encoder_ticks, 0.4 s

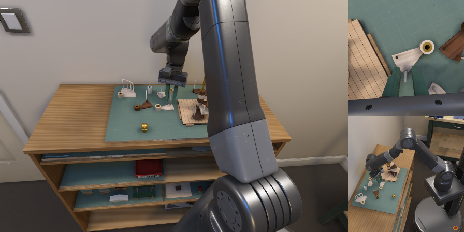R joints 24 49 75 8 67 32, 519 -247 907, -11 19 -98, 87 50 0, 20. Torso joints 474. Base. Camera 75 242 1409, 48 -57 -67, -72 -69 7
2323,2602,2901,2138,2805,2416,20,474,0,0,2048

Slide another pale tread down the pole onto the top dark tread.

2324,2603,2899,2138,2807,2415,0,474,0,0,2048
